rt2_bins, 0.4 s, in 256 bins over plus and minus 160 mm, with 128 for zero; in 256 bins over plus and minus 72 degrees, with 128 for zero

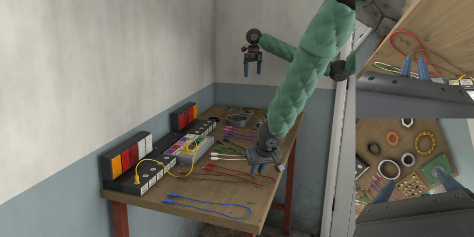R 887 5 256, 0 0 -100, 0 -100 0, 110. L 383 664 44, 42 -26 -87, 53 85 0, 18. Camera -275 1626 604, 71 -64 -30, -67 -74 -3

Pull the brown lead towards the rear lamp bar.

0 129 129 127 128 128 128 0 138 121 111 128 128 128 214
